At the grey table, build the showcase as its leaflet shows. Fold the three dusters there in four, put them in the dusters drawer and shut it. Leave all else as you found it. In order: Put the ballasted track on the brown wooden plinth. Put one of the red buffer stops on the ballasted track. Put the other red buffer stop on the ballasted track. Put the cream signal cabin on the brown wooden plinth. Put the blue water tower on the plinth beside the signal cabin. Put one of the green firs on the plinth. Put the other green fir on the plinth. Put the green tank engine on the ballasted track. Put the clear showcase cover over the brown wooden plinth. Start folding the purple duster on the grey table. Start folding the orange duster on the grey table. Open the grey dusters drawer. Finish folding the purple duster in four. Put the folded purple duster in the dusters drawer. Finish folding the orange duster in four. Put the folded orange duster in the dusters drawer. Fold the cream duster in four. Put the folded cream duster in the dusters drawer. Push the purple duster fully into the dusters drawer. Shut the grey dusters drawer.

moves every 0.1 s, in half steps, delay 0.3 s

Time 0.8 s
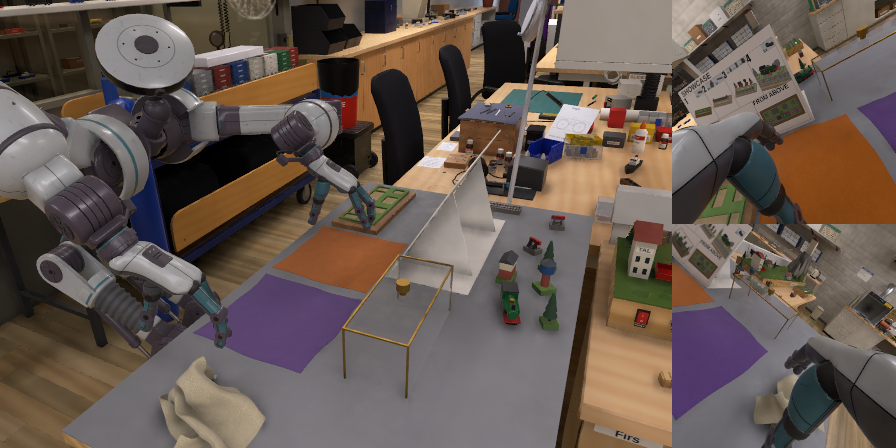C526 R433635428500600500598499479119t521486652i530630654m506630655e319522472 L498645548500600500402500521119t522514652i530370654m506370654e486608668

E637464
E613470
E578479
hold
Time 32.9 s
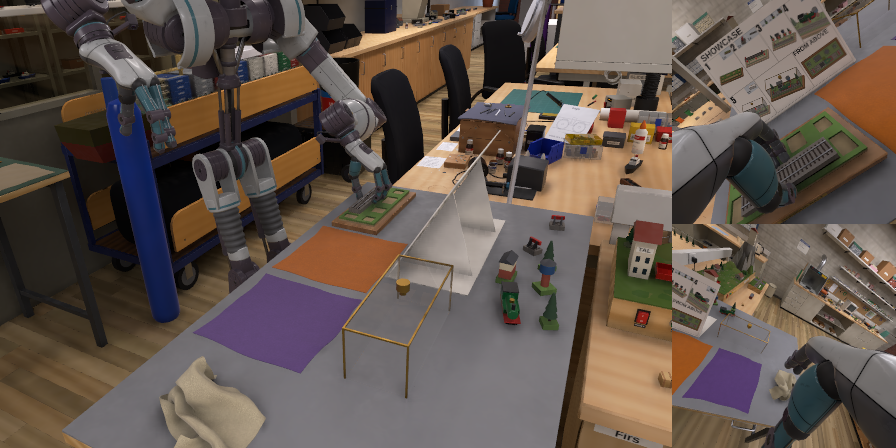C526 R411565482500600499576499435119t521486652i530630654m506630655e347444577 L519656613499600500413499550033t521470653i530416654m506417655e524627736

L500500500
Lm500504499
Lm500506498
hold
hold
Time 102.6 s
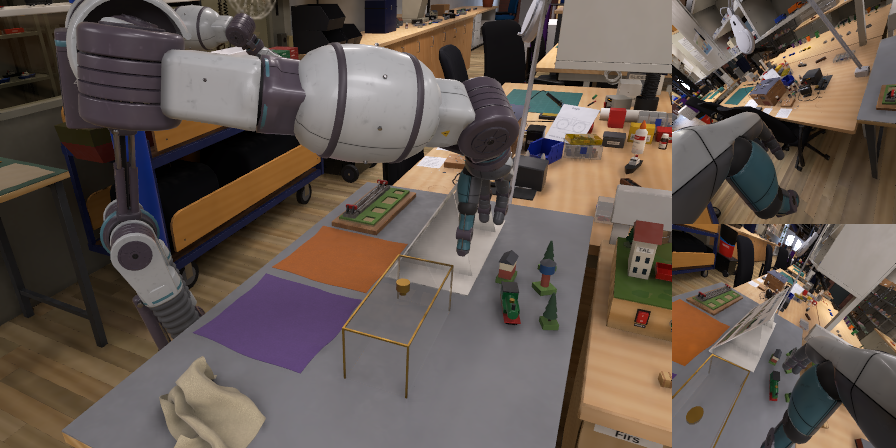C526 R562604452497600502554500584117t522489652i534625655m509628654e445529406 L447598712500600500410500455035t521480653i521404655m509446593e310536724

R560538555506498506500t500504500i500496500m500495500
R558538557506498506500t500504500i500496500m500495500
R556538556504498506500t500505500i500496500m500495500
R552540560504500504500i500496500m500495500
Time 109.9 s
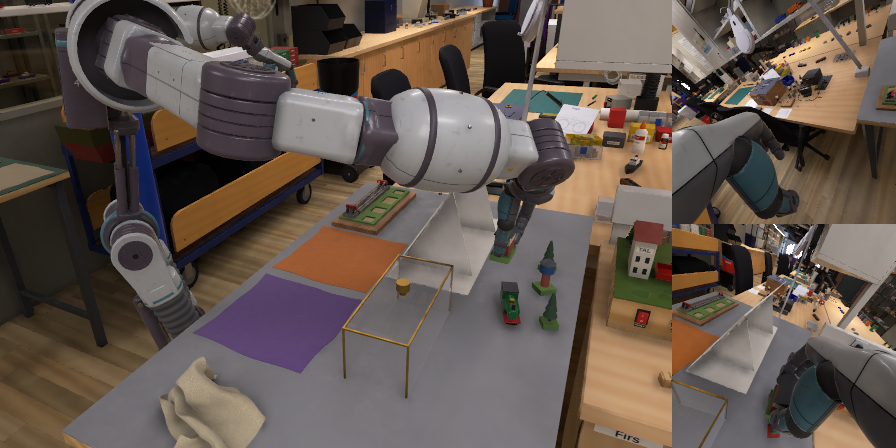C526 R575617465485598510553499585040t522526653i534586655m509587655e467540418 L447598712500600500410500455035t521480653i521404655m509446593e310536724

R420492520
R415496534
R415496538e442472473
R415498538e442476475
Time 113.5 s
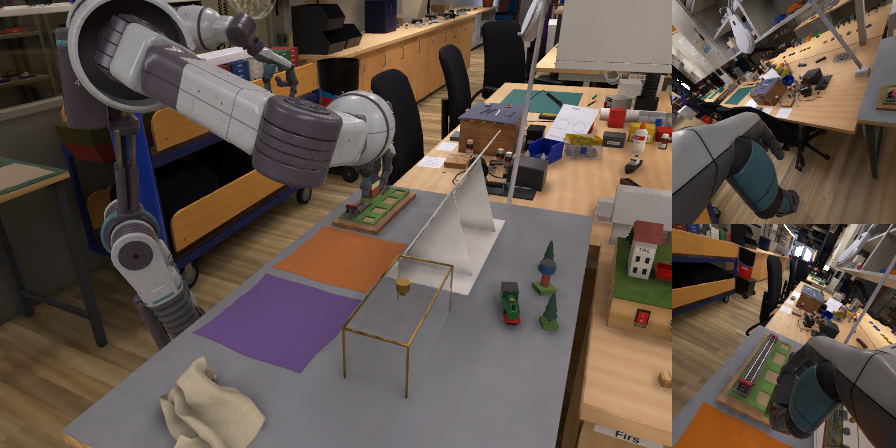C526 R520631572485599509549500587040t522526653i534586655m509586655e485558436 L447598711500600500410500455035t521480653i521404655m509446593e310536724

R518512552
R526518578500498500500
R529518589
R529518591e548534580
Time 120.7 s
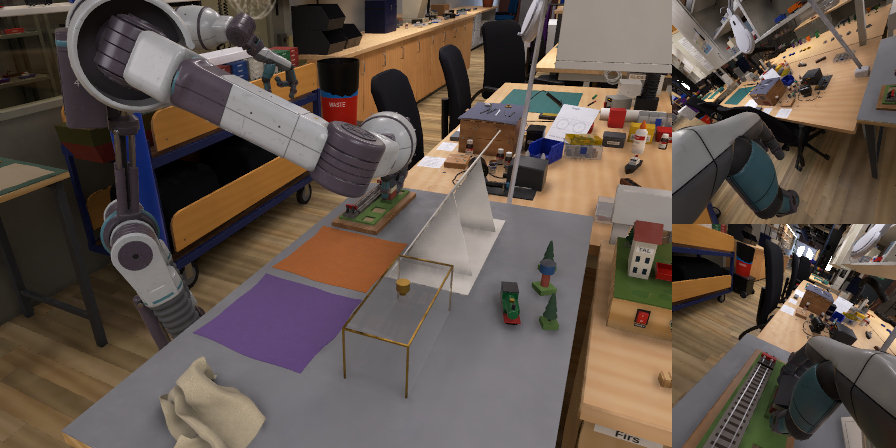C526 R537652616485599508548500588043t522524653i533587655m509587654e504580479 L447598712500600500410500455035t521480653i521404655m509446593e310536724

Rt500498500i500504500m500504500
Rt500502500i500501500m500502500
Rt500499500i500504500m500504500
R500498500t500501500i500501500m500502500
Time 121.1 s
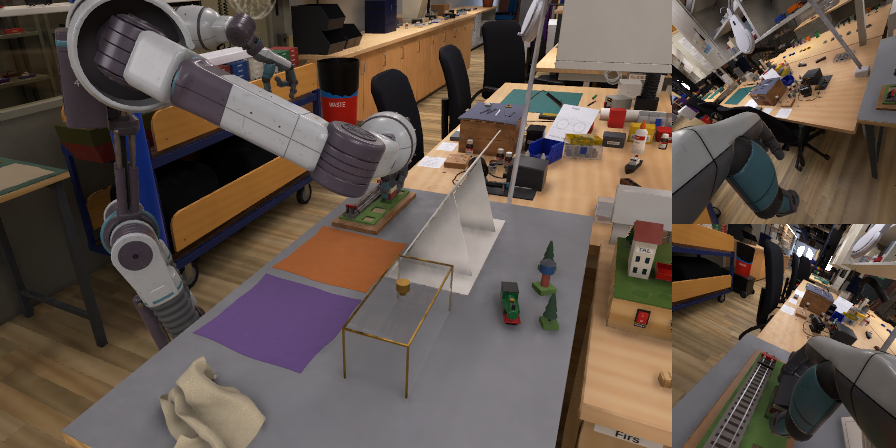C526 R537652616485599508548500588050t522520653i533591655m509591654e504580479 L447598712500600500410500455035t521480653i521404655m509446593e310536724

R500496500t499497500i500504500m500504500
R500494500t499494500i500506500m500506500
R500486500i500507500m500506500
R500474500t500496500
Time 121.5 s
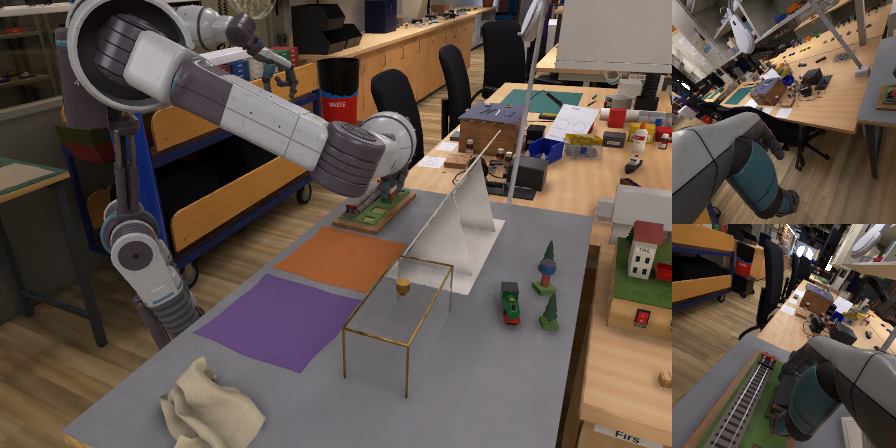C526 R537651616485599508548500588053t522521653i533594655m510595654e504580479 L447598712500600500410500455035t521480653i521404655m509446593e310536724

R500460500
R500452500
R500448500
R500452502
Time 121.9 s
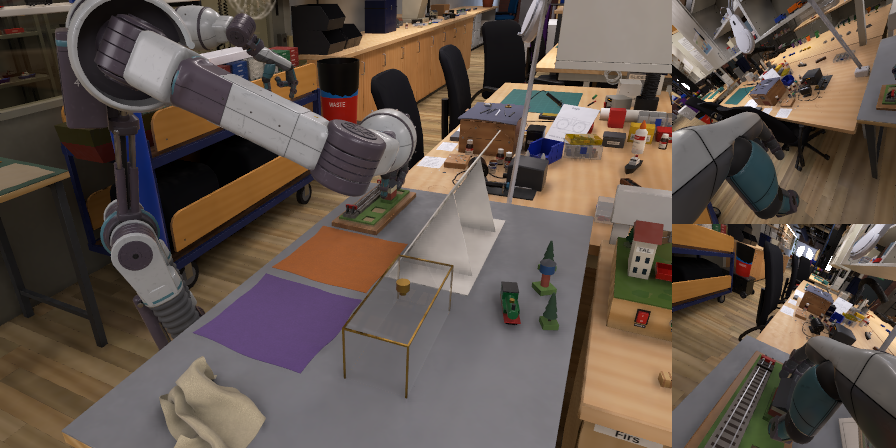C526 R537648616485599508548500588064t521515653i533601655m510600654e504578479 L447598712500600500410500455035t521480653i521404655m509446593e310536724

R498468500
R500484500
hold
hold
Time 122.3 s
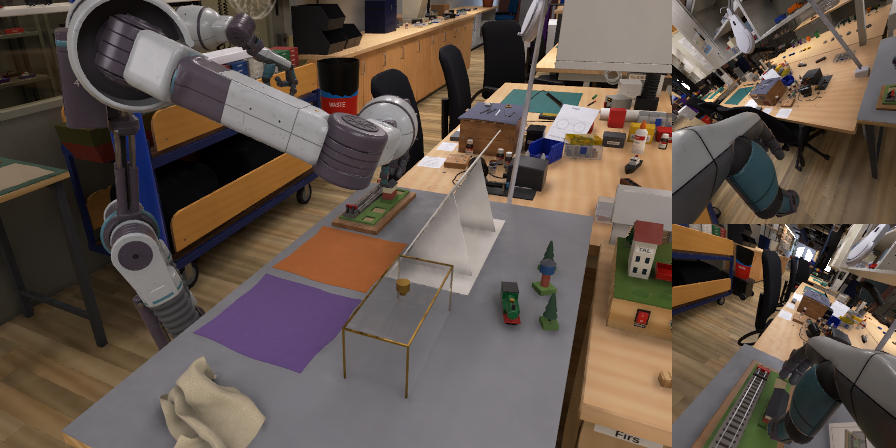C526 R537637616485599508548500588065t521515653i533601655m510601654e505575478 L447598712500600500410500455035t521480653i521404655m509446593e310536724

R500500498t500501500i500499500m499499500
R493498485500502500500
R489494467
R482490446500504500500
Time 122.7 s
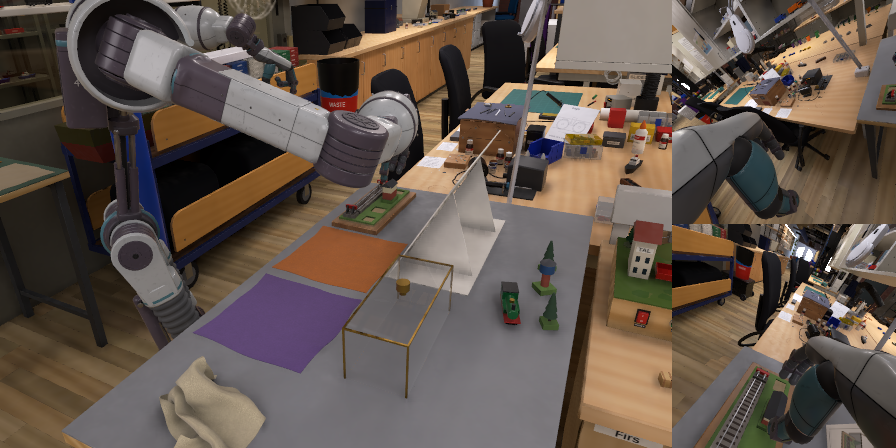C526 R537637616485599508548500588065t521515653i533601655m510601654e505575478 L447598712500600500410500455035t521480653i521404655m509446593e310536724

R475488432500504498500e479476432
R470488419498504498500
R469486413
R469484413498504500500
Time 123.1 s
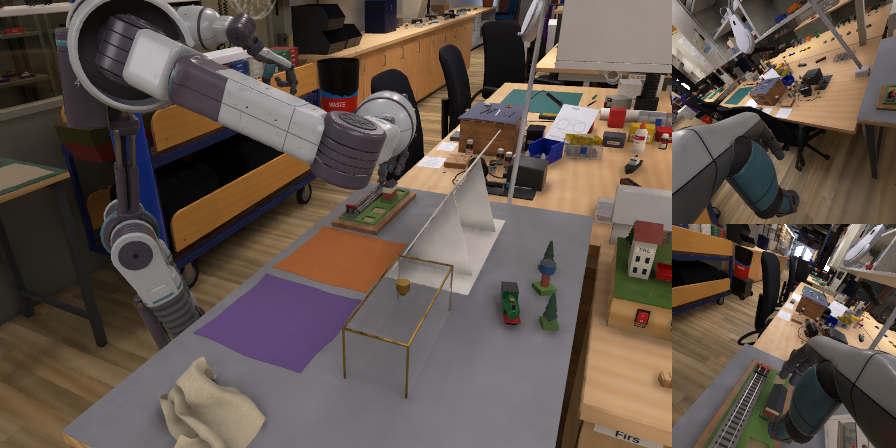C526 R533635607486599509550500586063t521516653i533600655m509600655e502572468 L447598712500600500410500455035t521480653i521404655m509446593e310536724

R469486413498504500500
R469486413498504498500t500501500i500499500
R469486411498504500500
R469486411498504500500
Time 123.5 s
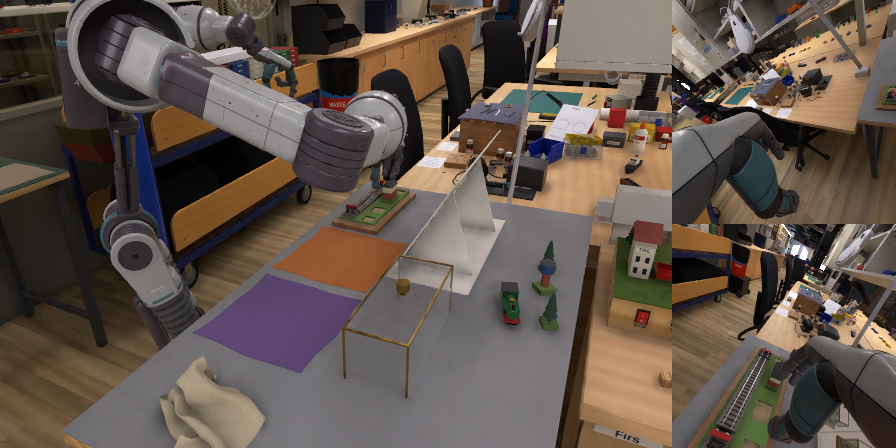C526 R527632589488599508553500585063t521516653i533600655m509600655e495566451 L447598712500600500410500455035t521480653i521404655m509446593e310536724

R469486413498504500500
R469486413498504498500m500499500
R469486413498504498500
R471484413498504500500
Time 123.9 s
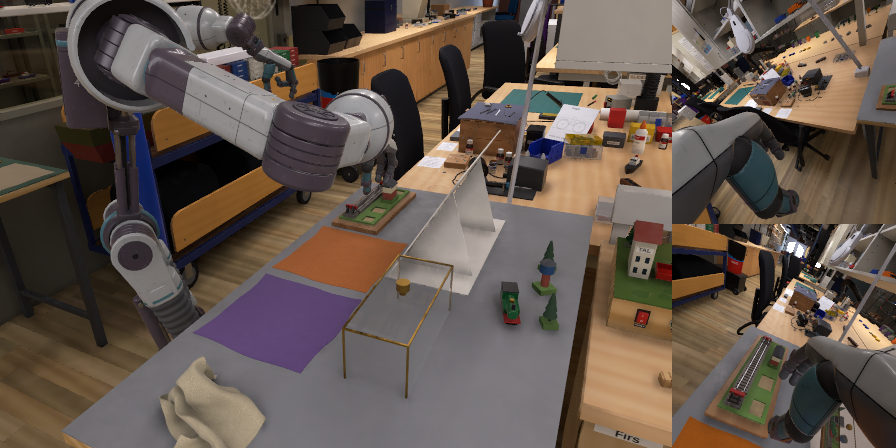C526 R521629571490599507555499583062t521517653i533599655m509600655e484558435 L447598712500600500410500455035t521480653i521404655m509446593e310536724

R469486411496504500500
R471486411498504500500t500501500i500499500
R473486414498506500500
R483486412498506500500
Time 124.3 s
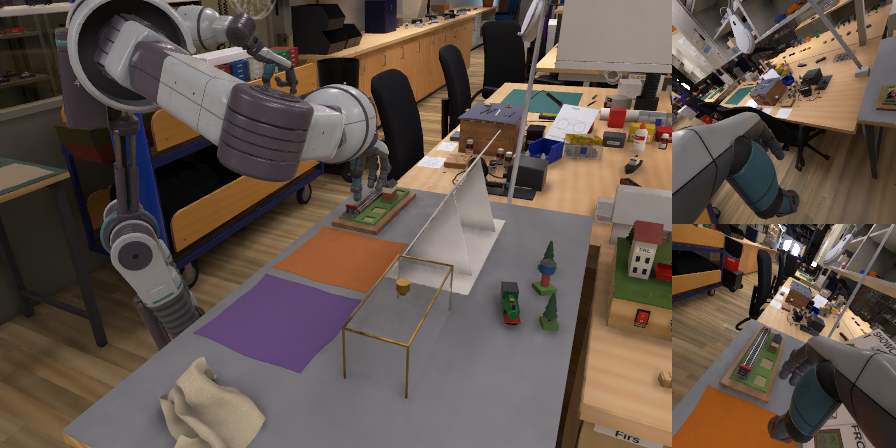C526 R514626553492599506558500582062t521517653i533599655m509599655e470547421 L447598712500600500410500455035t521480653i521404655m509446593e310536724

R497486411496506498500
R511488413496506498500m500499500
R519490411498506498500e436450471
R523490412498506498500e438458475
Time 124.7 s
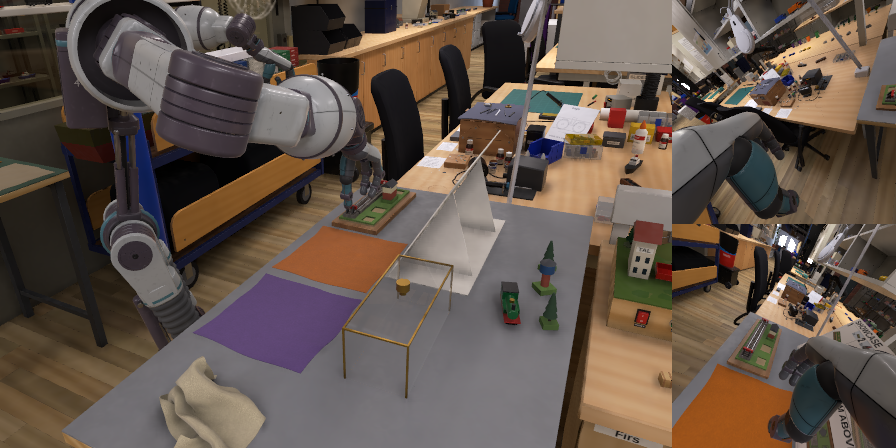C526 R511623537493600506561499580061t522517653i533599655m509599655e455533410 L447598712500600500410500455035t521480653i521404655m509446593e310536724

R525488410496506498500
R523490410496506498500t500501500i500499500
R525488410496506498500
R525488412496506498500
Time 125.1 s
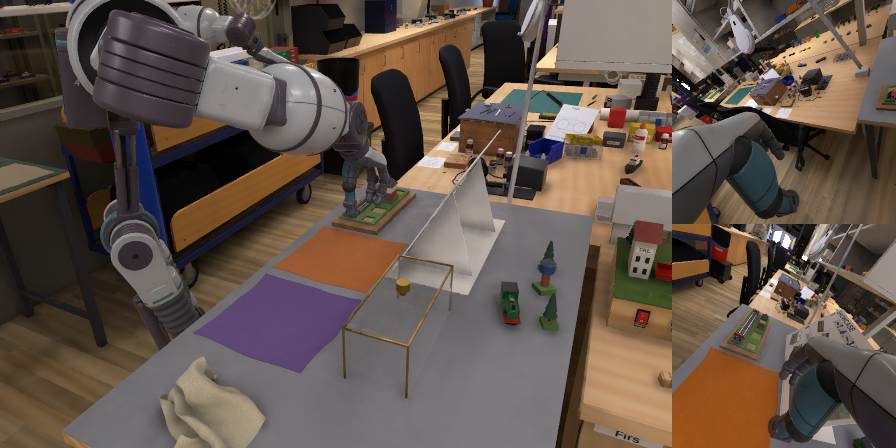C526 R515621516496600504564500577060t522517653i533598655m509598655e443524405 L447598712500600500410500455035t521480653i521404655m509446593e310536724

R523488411498506498500
R525488412498506498500m500499500
R527490412496506498500e462482493
R536492421496506498500e474494494
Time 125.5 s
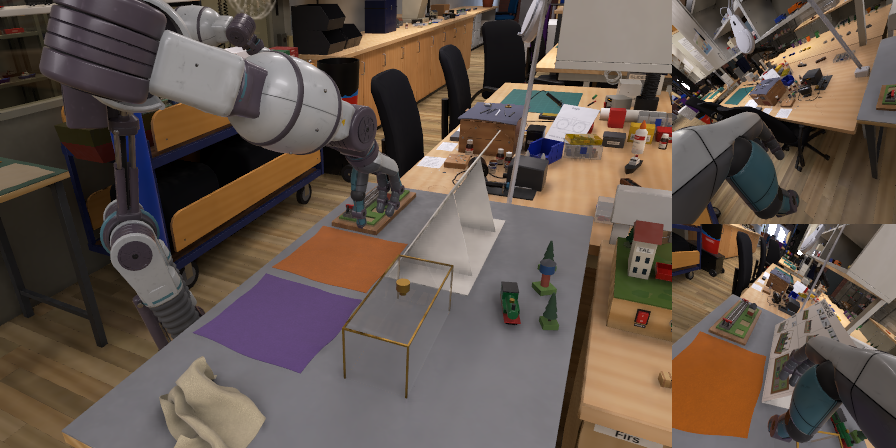C526 R519618500498600502567500574059t522518653i533598655m509598655e433515403 L447598712500600500410500455035t521480653i521404655m509446593e310536724

R548494429498508498500e488504495
R563498441498508498500
R576498452498510500500
R583502460498510500500
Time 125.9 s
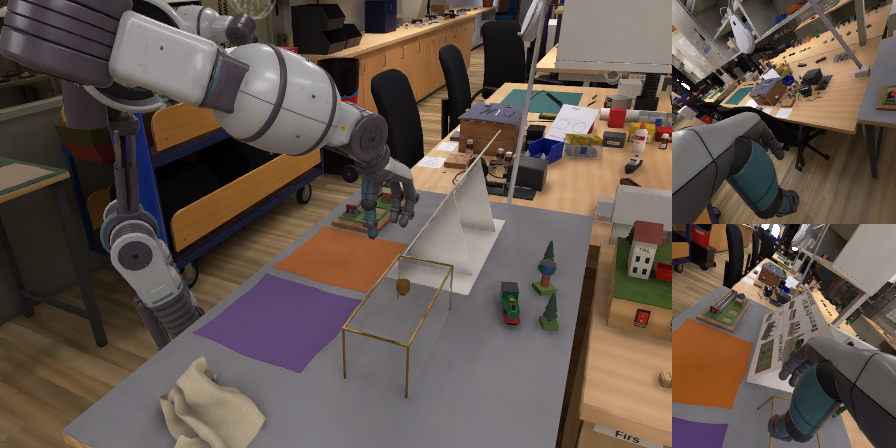C526 R527616481499600501571500571059t522518653i533598655m509597655e427513402 L447598712500600500410500455035t521480653i521404655m509446593e310536724

R587500463500510500500
R587500463500508500500
R585500460498508498500
R585500462498510498500
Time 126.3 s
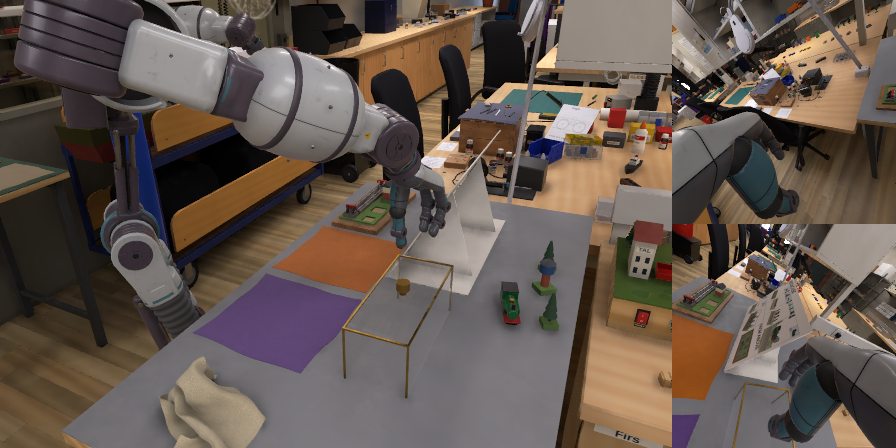C526 R541616473500600501575500566059t522518653i533598655m509597655e434518403 L447598712500600500410500455035t521480653i521404655m509446593e310536724

R587500465498510498500
R587504471498510500500
R584506480498508498500
R580512502498510498500
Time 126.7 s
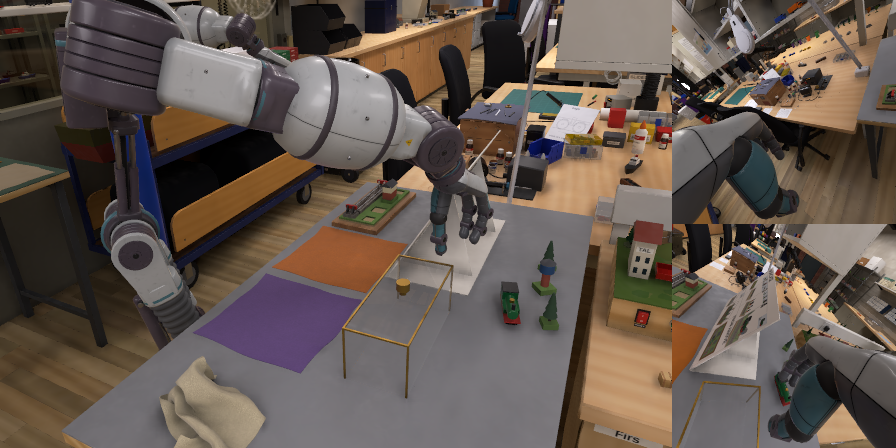C526 R559616465499600501579500561059t522518653i533598655m509597655e444525405 L447598712500600500410500455035t521480653i521404655m509446593e310536724

R576518524498510498500
R573522544498510498500
R572526554498510498500
R572526558500510498500
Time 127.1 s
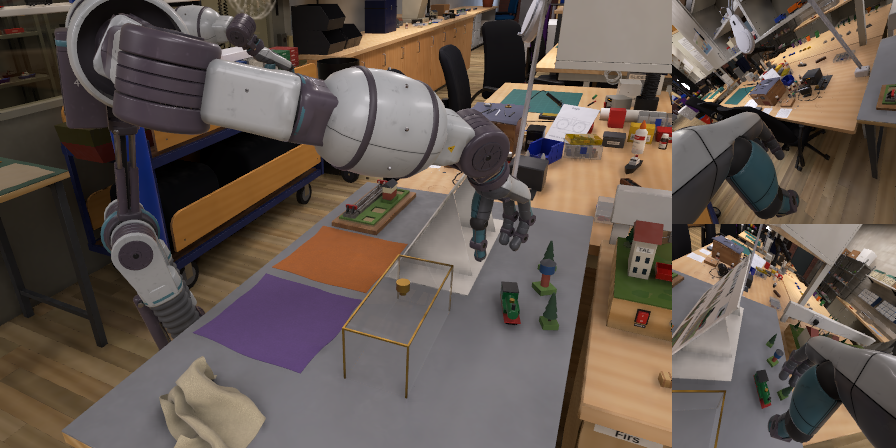C526 R578618463499600501583500555059t522518653i533598655m509597655e455533411 L447598712500600500410500455035t521480653i521404655m509446593e310536724

R566526555500510498500
R543516535
R517506515498502498500
hold
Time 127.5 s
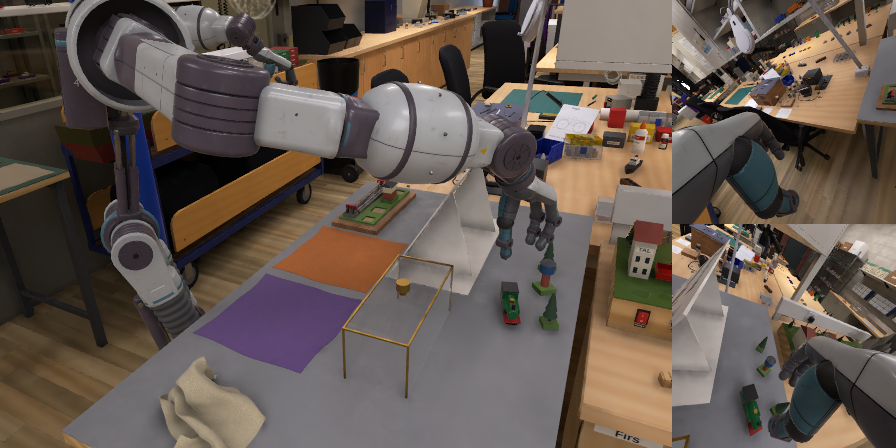C526 R591623473499600501586500550059t522518653i533598655m509597655e468543419 L447598712500600500410500455035t521480653i521404655m509446593e310536724

hold
hold
hold
hold
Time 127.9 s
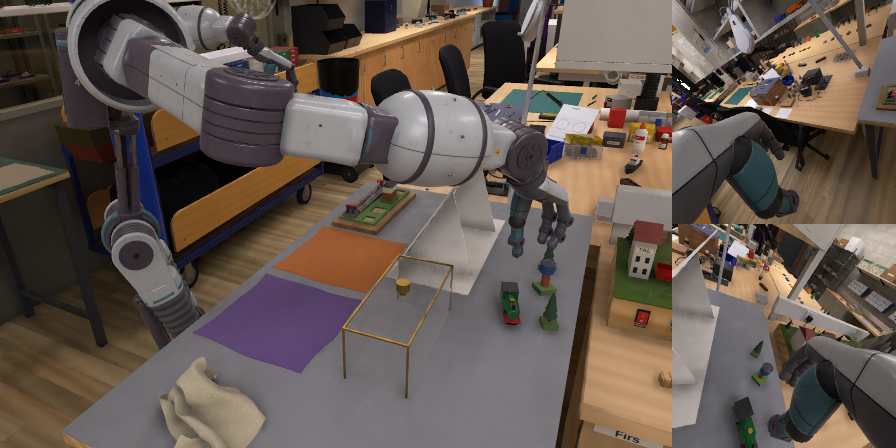C526 R594624476500600500587500549059t522518653i533598655m509597655e470544420 L447598712500600500410500455035t521480653i521404655m509446593e310536724

R500502502
hold
R500500500
hold
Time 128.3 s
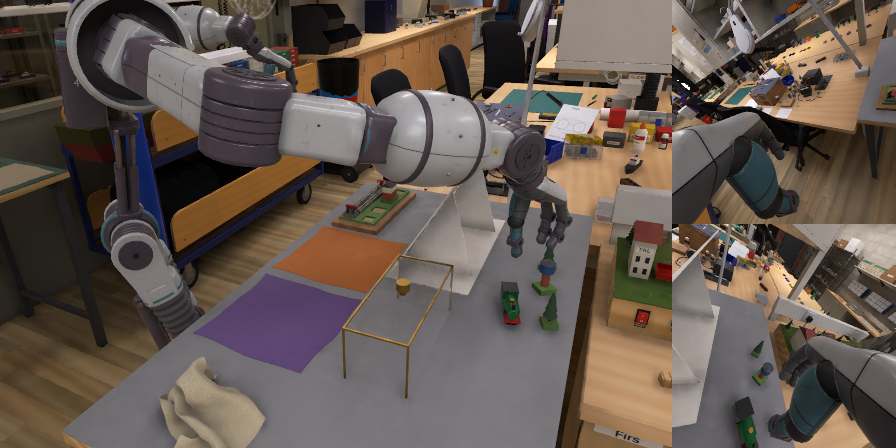C526 R594624476500600500587500549059t522518653i533598655m509597655e470544420 L447598712500600500410500455035t521480653i521404655m509446593e310536724

hold
R528512522500504500500
R555524546500508500500e551528544
R565536563500510500500t500501500i500499500
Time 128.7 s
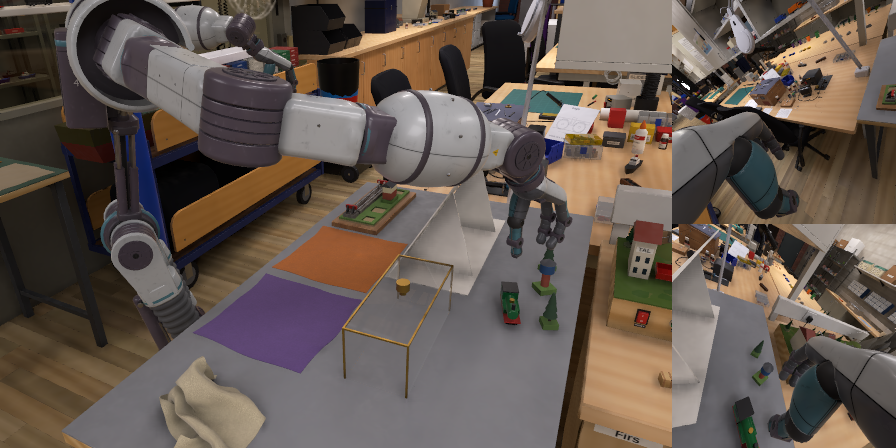C526 R594624476500600500587500549059t522518653i533598655m509597655e470544420 L447598712500600500410500455035t521480653i521404655m509446593e310536724

R563538563500510500500
R552542560498508500500t500503500i500498500m500498500
R540542555498506500500t500501500i500499500m500499500
R529536544498506498500
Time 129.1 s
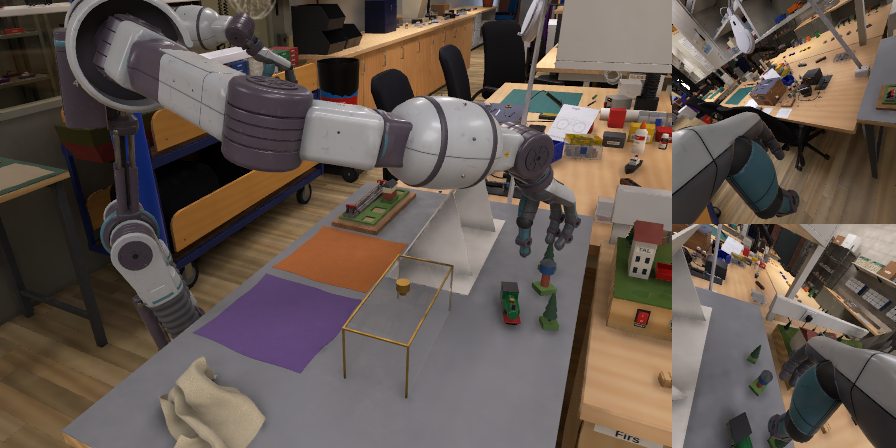C526 R606630486499600501590500543058t522519653i533597655m509597655e481551430 L447598712499600500410500455035t521480653i521404655m509446593e310536724

R521528534
R513516517500502498500
R504506506
hold
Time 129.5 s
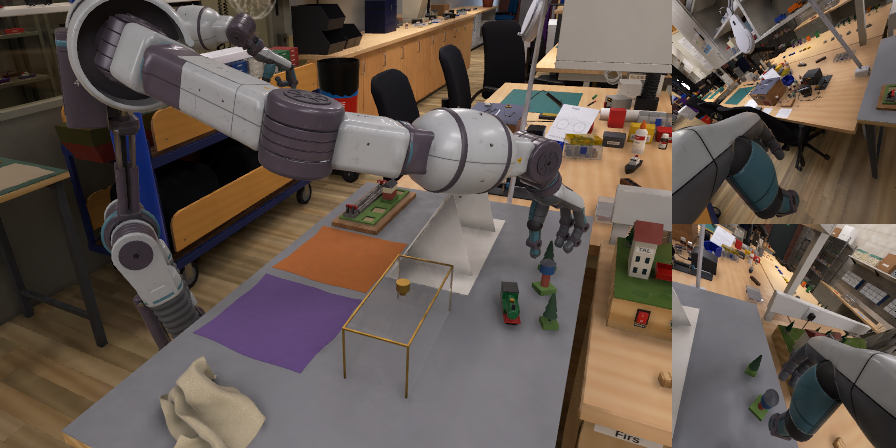C526 R612637495499600500592500540056t522520653i533596655m509596654e488557439 L447598712500600500410500455035t521480653i521404655m509446593e310536724

hold
R500500500
hold
R502504500
